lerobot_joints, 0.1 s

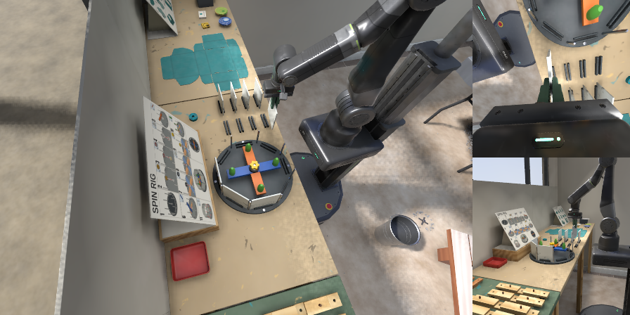R joints 16 13 116 -1 51 -93, 327 -148 197, 0 -1 -100, 98 -21 0, 4. Torso joints 522. Base. Camera 692 405 917, -17 -45 -88, -95 31 2
{"j1.pos": 16.2, "j2.pos": 12.8, "j3.pos": 115.7, "j4.pos": -0.7, "j5.pos": 51.5, "j6.pos": -93.5, "grip.pos": 4, "t1.pos": 521.9, "forward.pos": 0.0, "left.pos": 0.0, "turn_left.pos": 0.0}

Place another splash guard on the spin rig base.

{"j1.pos": 6.3, "j2.pos": 9.5, "j3.pos": 115.8, "j4.pos": -0.2, "j5.pos": 55.1, "j6.pos": -77.9, "grip.pos": 0, "t1.pos": 521.9, "forward.pos": 0.0, "left.pos": -0.1, "turn_left.pos": 0.0}
